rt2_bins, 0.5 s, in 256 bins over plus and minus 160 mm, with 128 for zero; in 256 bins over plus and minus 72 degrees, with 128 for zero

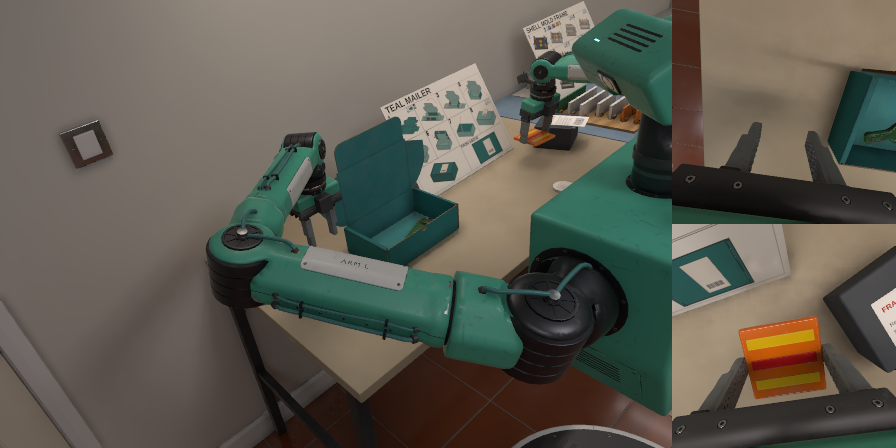R 615 -595 869, 15 -2 -99, -14 -99 0, 84. L 634 196 932, -1 0 -100, 0 -100 0, 50. Base. Camera -179 680 1543, 71 -46 -53, -62 -77 -17

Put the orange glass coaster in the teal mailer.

0 133 211 150 128 129 131 93 128 128 128 128 128 128 139 128 128 128
